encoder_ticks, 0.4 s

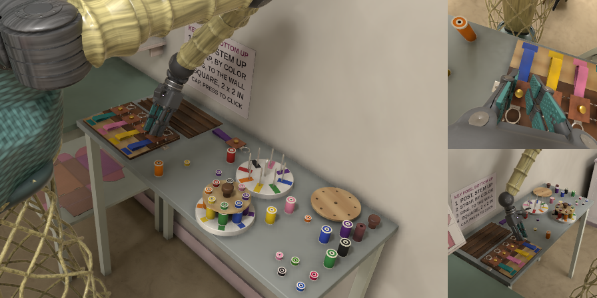R joints 97 11 41 93 136 52 -121, 580 33 56, -50 8 -86, 16 99 0, 24. Torso joints 848. Base. Camera -363 -900 905, 68 46 -57, 60 -79 7
3148,2171,2517,3111,3590,2641,671,24,848,0,0,2048

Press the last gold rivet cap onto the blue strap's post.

3151,2173,2519,3113,3591,2643,672,24,847,0,0,2048
